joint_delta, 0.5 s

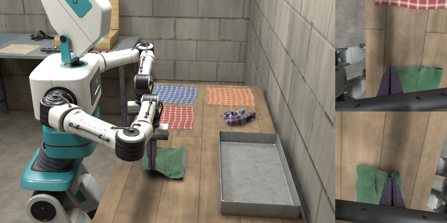R joints 82 35 -87 120 84 -92 1, 361 -103 53, 1 0 -100, -100 10 -1, 2. L joints 94 37 -99 130 88 -83 9, 315 115 54, 0 0 -100, 99 11 0, 2. Torso joints 333. Base. Camera 432 -1441 876, -1 91 -41, 100 1 0

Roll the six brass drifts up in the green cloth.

R533511518528546480518498 L533496530447558477366502 B500500500
